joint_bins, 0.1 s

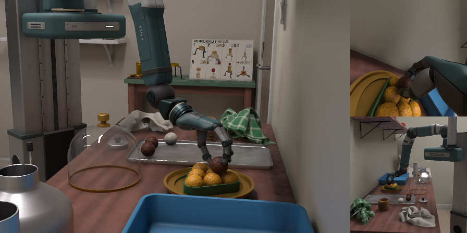R joints 0 81 85 -49 0, 717 15 88, 44 0 -90, 90 0 44, 37, tips 15 21 124, 22 72 125, 4 73 125. Torso joints 953. Camera 1352 -769 419, -69 69 -22, 70 71 1

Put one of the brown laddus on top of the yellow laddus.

128 125 132 128 128 121 128 126 128 128 130 128 128 130 128 128
